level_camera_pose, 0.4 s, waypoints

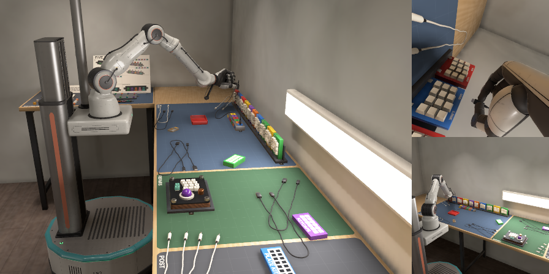R 215 509 2303, 96 26 11, -10 -8 99, 0, tips 25 54 155, 26 80 157, 9 64 89, -14 61 79, -31 60 72. Base. Camera 659, 0 35 94, 100 -1 0
R554627826596526511490492599000t500500500i500500500m500500500r500500500l500500500 B500500500

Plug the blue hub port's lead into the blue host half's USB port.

R555629825596523485516496599000t502516489i502489495m500501499r499500499l501500500
